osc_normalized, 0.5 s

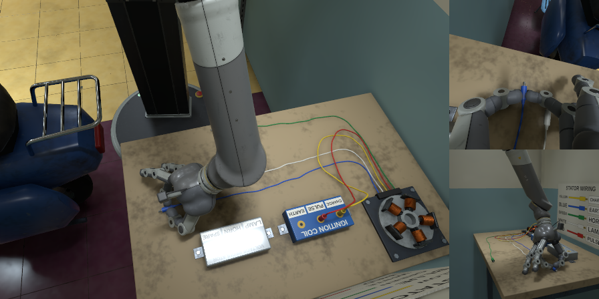R 626 105 12, 6 -59 -81, -94 -31 16, 4, tips 0 -15 158, 30 101 174, 0 12 161, -30 108 170. Camera 824 208 674, -47 6 -88, 5 100 4

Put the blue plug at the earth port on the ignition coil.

[0.030, 0.239, 0.379, 0.345, -0.051, -0.156, 1.00, 0.000, -0.060, 0.046, 0.000, -0.050, 0.019, 0.000, 0.075, 0.084, 0.000, -0.075, 0.036]
